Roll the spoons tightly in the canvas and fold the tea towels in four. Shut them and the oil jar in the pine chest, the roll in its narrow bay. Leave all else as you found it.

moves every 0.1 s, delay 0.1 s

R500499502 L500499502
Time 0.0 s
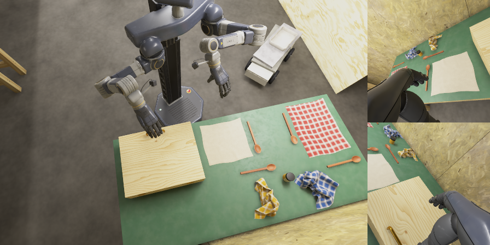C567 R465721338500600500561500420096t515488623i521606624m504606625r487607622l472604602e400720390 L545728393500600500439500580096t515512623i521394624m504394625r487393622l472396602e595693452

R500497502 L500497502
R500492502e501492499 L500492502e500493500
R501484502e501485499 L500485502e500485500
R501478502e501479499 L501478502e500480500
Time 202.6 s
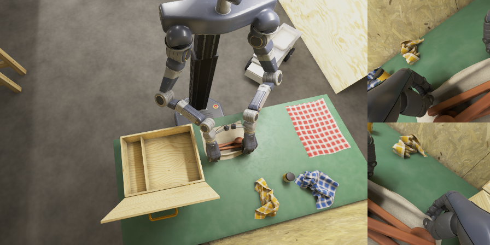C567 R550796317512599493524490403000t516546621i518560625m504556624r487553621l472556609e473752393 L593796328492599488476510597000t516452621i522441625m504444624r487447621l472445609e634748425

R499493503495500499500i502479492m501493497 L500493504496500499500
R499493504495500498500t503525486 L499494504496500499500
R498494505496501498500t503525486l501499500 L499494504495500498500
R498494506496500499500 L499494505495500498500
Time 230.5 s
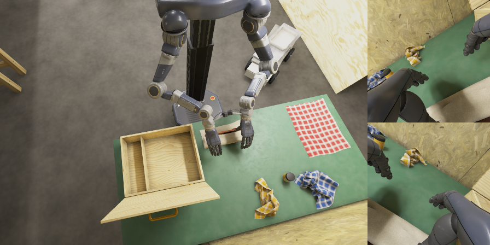C567 R551787333518598489524485404096t515488623i521606624m504606625r487606621l472604602e463739398 L586787342489598482477515596096t515513623i521394624m504394626r487393622l472397603e630745443

R495501512504500502500 L499501512504500501500
R494502512505500502500e496497499 L500502513505500501500
R494502512504500502500e495497499 L499503513505500500500
R494502513504500502500e496499501 L499503513504500500500
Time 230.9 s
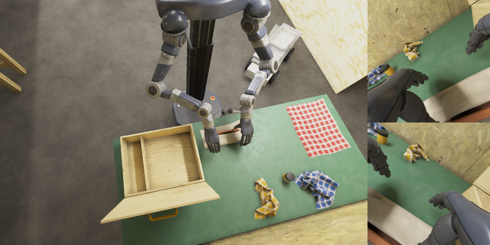C567 R548788338516599495524491403096t515488623i521606624m504606625r487606621l472604602e461739399 L586788347488599489477508597096t515513623i521394624m504394626r487393622l472397603e631745445

R495502512504500501500e497500502 L499503512504500500500
R496502509503500501500e498499501 L499501509503500500500
R497501506 L499501506502500500500
R498500503501500500500
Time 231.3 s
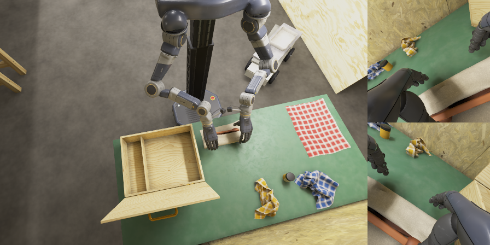C567 R546789342514599499525496403096t515488623i521606624m504606625r487606621l472604602e460739400 L586789351488599493477504597096t515513623i521394624m504394626r487393622l472397603e631745446

hold
hold
hold
R500501501 L500501501
R500503501 L500503501
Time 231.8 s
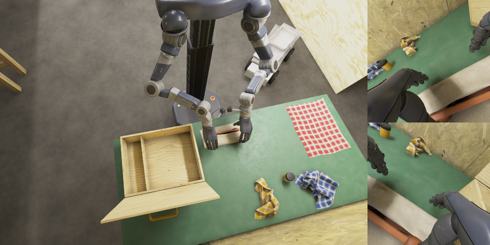C567 R546789342514599500525496403096t515488623i521606624m504606625r487606621l472604602e460739400 L586790351488599493477504597096t515513623i521394624m504394626r487393622l472397603e631745446

R501506501 L500506501
R501508501500501500500 L500507501e501500499
R500509501 L500508501e501500499
R499508501 L501508501e499501500
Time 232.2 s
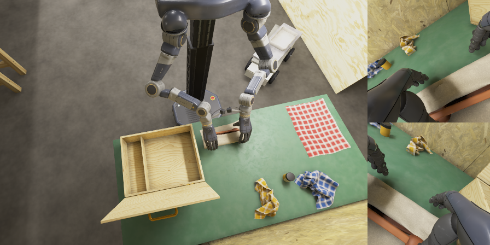C567 R547792342514599500524497403096t515488623i521606624m504606625r487606621l472604602e461740401 L585792351488599493477504597096t515513623i521394624m504394626r487393622l472397603e630746446

R500508501 L500508501e498501501
R500508501 L500508501
R500507501 L500506501500499501500
R499504501 L500504501
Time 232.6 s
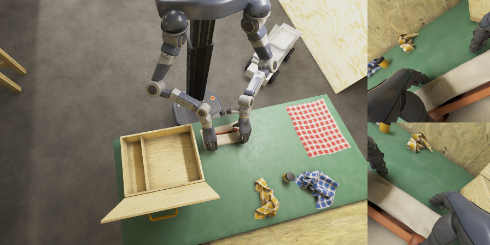C567 R547796342514599500524497403096t515487623i521606624m504606625r487606621l472604602e461741402 L586796351488599493477504597096t515513623i521394624m504394626r487393622l472397603e630746447

R500502501t500501500 L500502501500500500500
hold
hold
Rt501501501
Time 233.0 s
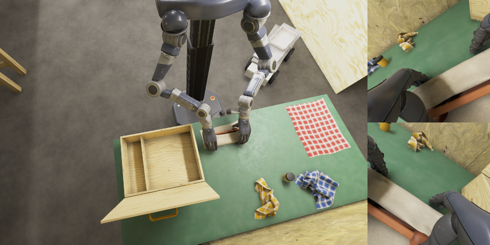C567 R547797342514599500524497403096t515487623i521606624m504606625r487606621l472604602e462741402 L586797351487599494476503597096t515513623i521394624m504394626r487393622l472397603e629747447

hold
Rt501503501i500498501m500498500r500499500l500499501 Lt500498501i500502501m500501500r500502500l500499500
R500499500t500502501 L500499500
R500499499t500503501i500497501m500497500r500497500l500498501 Lt500496501i500503501m500503500r500503500l500501501
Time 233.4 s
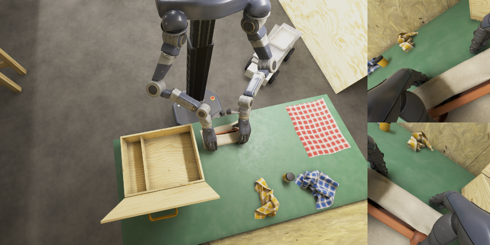C567 R547797342514599500524497403096t515488623i521606624m504606625r487606621l472604602e462741402 L586797351487599494476503597096t515513623i521394624m504394626r487393622l472397603e629747447

Rt500506502i500496501m500499500r500496500l500498501 L500500499t500493502i500501500m500501500
R500499499t500510502i500494501m500499500l500498501 L500500499t500496501i500503501m500502500r500502500
R500499499t499502500i500500499m500497500l500500501 L500499499t500496501m500501500r500502500l500501501
R500499499t499502501i500505499m500499500r500498500l500498501 L501499499t500494501i500505501m500502500r500504500l500501501
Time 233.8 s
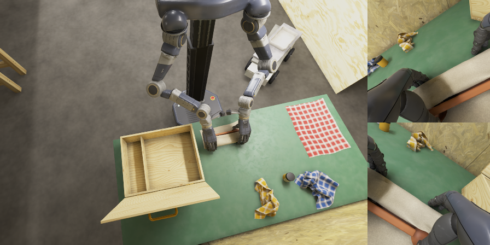C567 R547797341514599500524497403089t516495625i521596627m504604625r487602621l472602604e462741402 L586797351487599494476503597095t515506625i521397625m504396626r487397622l473399604e629746446

Rt500505501i500504499m500498500r500497500l500497502 Lt500489502i500507501m500503500r500503500
R501499500t500507501r500497500 L500499499t500492501i500504501m500502500r500504500l500503502
R501500499t500510502i500497501m500498501 L500499499t500491501i500504501m500503500r500504500
R500500499t500504501i500499500m500499500r500499500 Lt500498500i500502500m500501500l500502501
